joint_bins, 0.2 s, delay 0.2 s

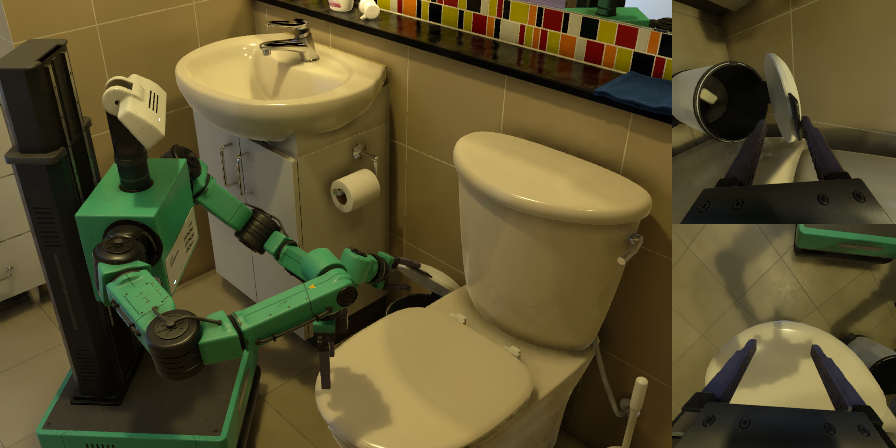R joints 82 57 -77 90 -94 96 -147, 454 -214 482, 0 0 -100, 0 100 0, 80. L joints 40 10 -54 67 -21 -87 2, 622 204 405, 58 61 -54, 37 40 84, 50. Torso joints 279. Camera 585 -1274 1457, -8 85 -52, 100 8 -3

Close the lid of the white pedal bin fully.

128 128 128 128 128 128 128 255 121 119 115 102 118 143 150 150 128
